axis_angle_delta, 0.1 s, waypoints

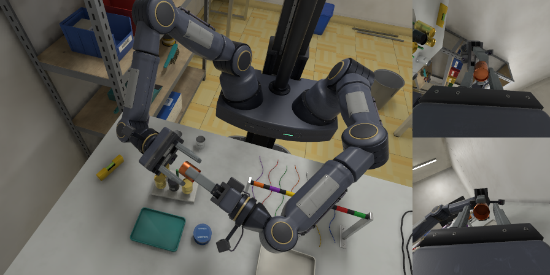R 560 -212 245, 46 87 18, 84 -36 -40, 54. L 566 -198 243, -37 -93 8, 40 -8 91, 32. Camera 864 -109 775, -61 -13 -78, -25 97 4

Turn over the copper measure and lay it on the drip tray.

right position: 0.0 -0.1 0.0; rotation: -0.77 0.61 -0.21 0.6; gripper: 1.4
left position: 0.0 0.1 0.0; rotation: 0.50 -0.80 0.33 0.5; gripper: 2.3
